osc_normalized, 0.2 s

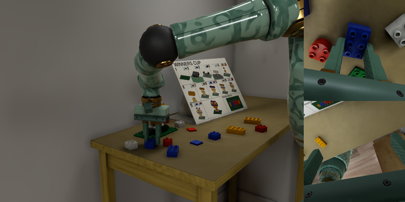R 543 -361 1188, 0 0 -100, 0 -100 0, 110. L 465 359 820, 1 0 -100, 83 56 1, 30. Base. Camera -269 876 1134, 80 -57 -19, -58 -81 -2

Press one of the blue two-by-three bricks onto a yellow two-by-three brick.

[0.000, 0.000, 0.000, 0.000, 0.000, 0.000, -1.00, 0.003, 0.003, 0.095, 0.000, 0.001, -0.027, 0.99, 0.000, 0.000, 0.000]
